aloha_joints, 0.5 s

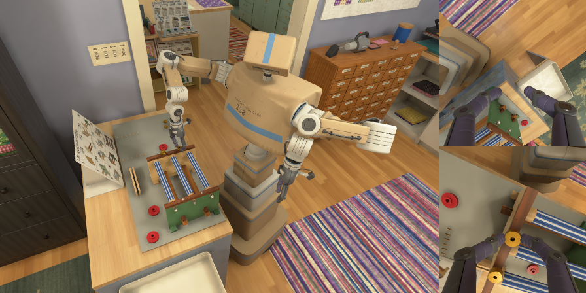R joints 113 25 -113 106 -72 15 77, 382 -207 201, 0 0 -100, -4 100 0, 21, tips 0 -19 146, 0 18 146. L joints 149 57 -122 132 -81 24 16, 319 354 319, 17 0 -99, 79 60 14, 34, tips 0 26 146, 0 -25 147. Torso joints 513. Base. Camera 899 618 1116, -51 -52 -69, -74 68 3
[2.603, 1.001, -2.137, 2.305, -1.412, 0.425, 0.286, 0.27, 0.000, 0.026, 0.146, 0.000, -0.025, 0.147, 1.969, 0.444, -1.972, 1.854, -1.251, 0.263, 1.340, 0.17, 0.000, -0.019, 0.146, 0.000, 0.018, 0.146, 0.513, 0.000, 0.000, 0.000]

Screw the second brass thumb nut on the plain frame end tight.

[2.605, 1.001, -2.137, 2.305, -1.413, 0.427, 0.285, 0.27, 0.000, 0.026, 0.146, 0.000, -0.025, 0.147, 1.979, 0.441, -1.980, 1.859, -1.245, 0.270, 1.967, 0.05, 0.000, -0.003, 0.139, 0.000, -0.005, 0.136, 0.512, 0.000, 0.000, 0.000]
